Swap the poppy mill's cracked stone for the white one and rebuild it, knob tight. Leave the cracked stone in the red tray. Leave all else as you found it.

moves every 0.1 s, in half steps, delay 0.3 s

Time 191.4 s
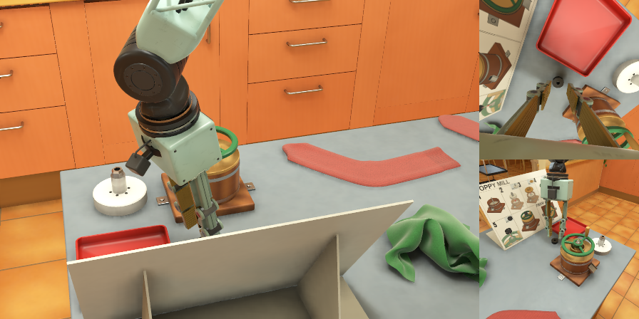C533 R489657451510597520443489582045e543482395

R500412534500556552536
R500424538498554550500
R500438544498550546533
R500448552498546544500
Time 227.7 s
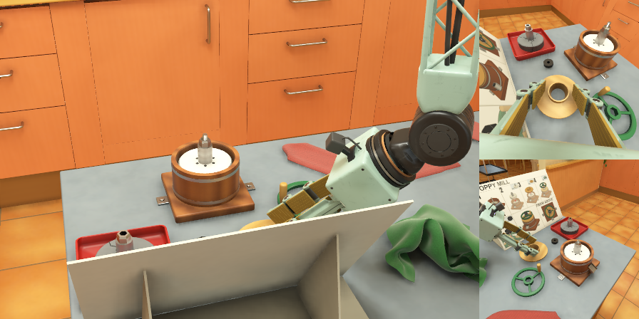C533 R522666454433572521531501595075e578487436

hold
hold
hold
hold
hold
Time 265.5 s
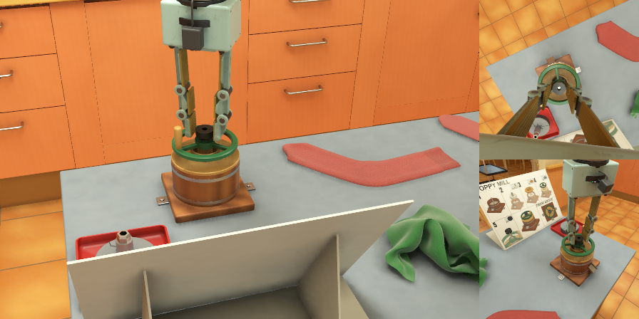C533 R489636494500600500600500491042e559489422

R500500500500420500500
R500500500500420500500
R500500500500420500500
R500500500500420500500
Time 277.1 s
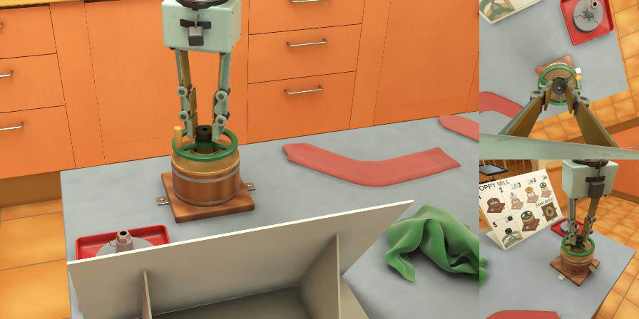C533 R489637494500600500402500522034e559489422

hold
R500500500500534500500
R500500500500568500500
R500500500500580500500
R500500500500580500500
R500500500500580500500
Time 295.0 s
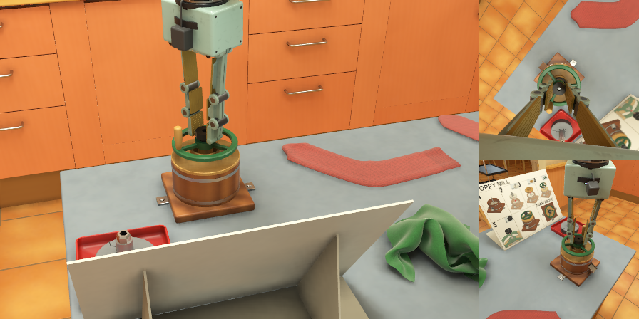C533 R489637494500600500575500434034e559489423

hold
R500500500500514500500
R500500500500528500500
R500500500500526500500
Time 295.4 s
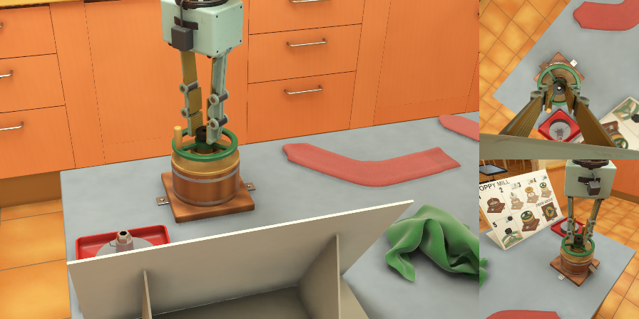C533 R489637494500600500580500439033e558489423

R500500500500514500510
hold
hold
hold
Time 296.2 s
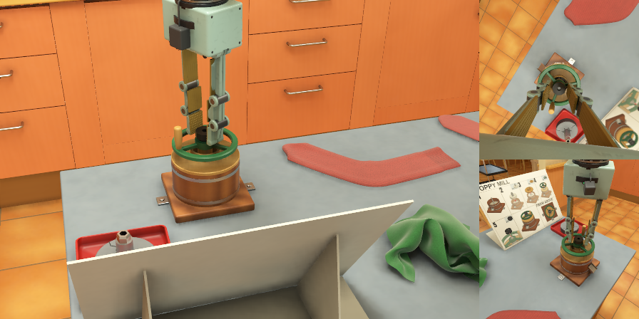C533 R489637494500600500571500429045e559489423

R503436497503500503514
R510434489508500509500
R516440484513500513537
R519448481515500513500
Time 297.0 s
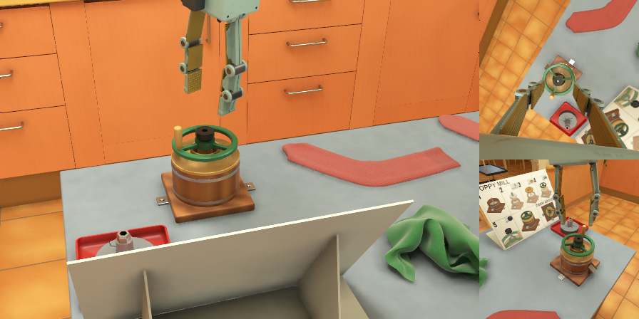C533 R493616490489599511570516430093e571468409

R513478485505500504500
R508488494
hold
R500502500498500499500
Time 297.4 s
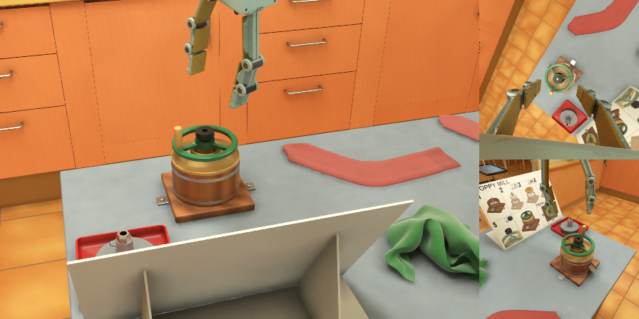C533 R496609486483597518568525431100e578459402

hold
hold
hold
hold
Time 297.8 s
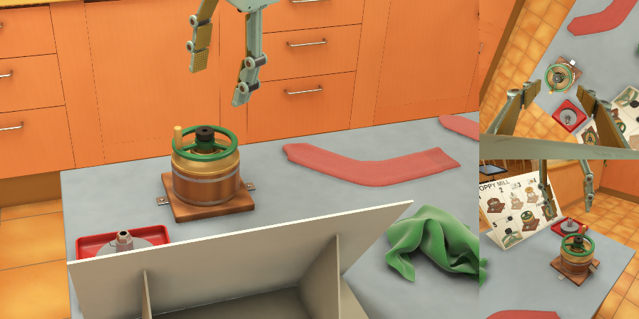C533 R497608486483597518568525431100e579459402

hold
hold
hold
hold
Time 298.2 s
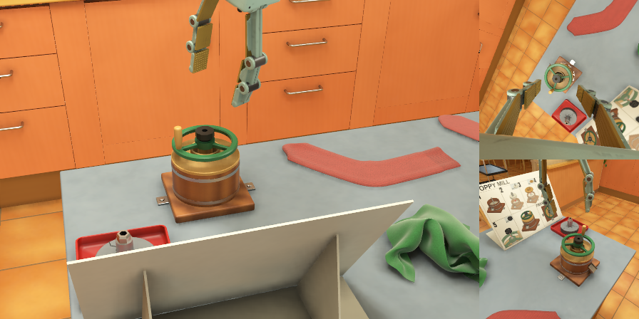C533 R497608486483597517568524431100e579459402

hold
hold
hold
hold
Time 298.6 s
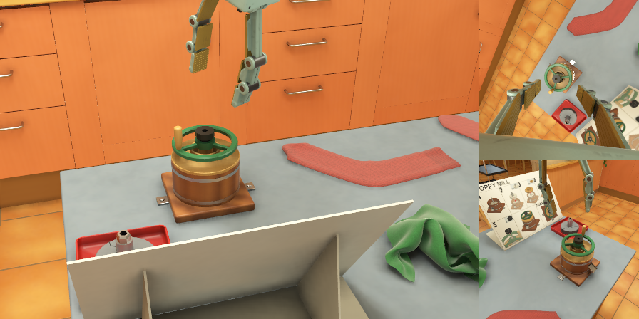C533 R497609486483597517568524431100e579459402

done
